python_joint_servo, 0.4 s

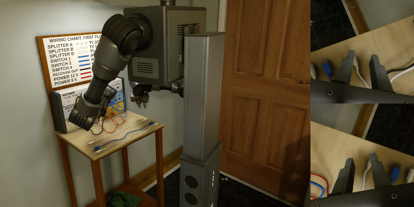R joints 7 19 -28 109 -31 -111 -55, 421 -288 109, 20 -48 -85, -93 -36 -1, 27. L joints 31 9 -66 91 -7 -107 -69, 500 97 120, 41 41 -82, 71 -71 0, 27. Torso joints 921. Base. Camera -446 852 656, 52 -78 -35, -84 -55 -3
right.servo_j([0.125, 0.338, -0.488, 1.899, -0.546, -1.945, -0.955])
right.gripper.move(0.027)
left.servo_j([0.549, 0.154, -1.153, 1.580, -0.126, -1.861, -1.203])
left.gripper.move(0.027)
torso.move(0.921)
base.move(0.000, 0.000, 0.000)

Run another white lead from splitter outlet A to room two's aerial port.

right.servo_j([0.150, 0.296, -0.487, 1.721, -0.450, -1.931, -0.780])
left.servo_j([0.550, 0.057, -1.153, 1.316, -0.028, -1.837, -1.042])
